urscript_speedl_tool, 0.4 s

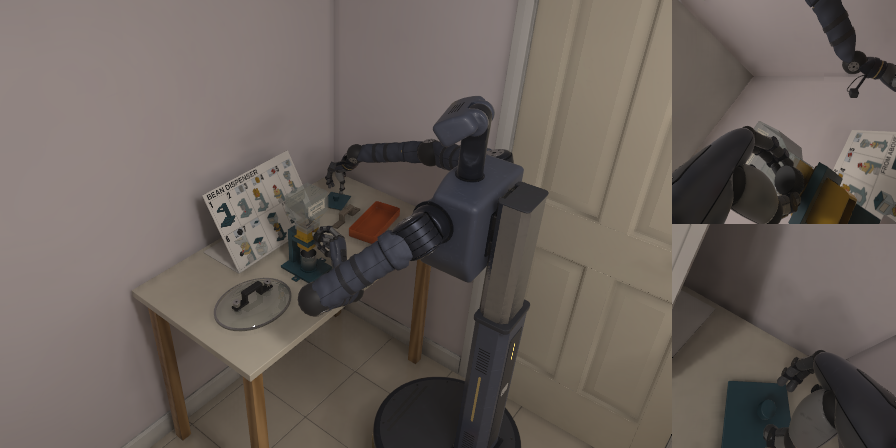R 2 1369 2220, 0 100 0, -62 0 79, 49, tips 15 15 124, 23 79 126, 6 79 125, -10 40 66, -21 39 60. L -51 1273 1748, -76 0 65, -33 87 -38, 26, tips 14 -25 124, 24 -67 125, 5 -66 125, -10 -43 56, -22 -42 51. Base. Camera 1441, 0 57 82, 100 0 0

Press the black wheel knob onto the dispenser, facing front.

speedl(in_tool([0.000, 0.000, 0.000, 0.00, 0.00, 0.00]), a=5) # right
rq_move(126) # right
set_thumb([0.000, 0.000, 0.000]) # right
set_index([0.000, 0.000, 0.000]) # right
set_middle([0.000, 0.000, 0.000]) # right
set_ring([0.000, 0.000, 0.000]) # right
set_little([0.000, 0.000, 0.000]) # right
speedl(in_tool([0.000, -0.002, 0.011, 0.00, 0.00, 0.00]), a=5) # left
rq_move(225) # left
set_thumb([0.000, 0.000, 0.000]) # left
set_index([0.000, 0.000, 0.000]) # left
set_middle([0.000, 0.000, 0.000]) # left
set_ring([0.000, 0.000, 0.000]) # left
set_little([0.000, 0.000, 0.000]) # left
set_base([-0.001, 0.000, 0.001])
